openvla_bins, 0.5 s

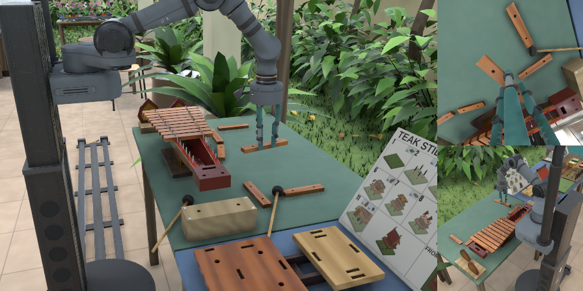R 150 -9 1281, 2 93 37, 44 33 -84, 41. Base. Camera 614, 0 -93 -38

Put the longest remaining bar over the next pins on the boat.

43 91 135 129 142 132 59 128 128 128
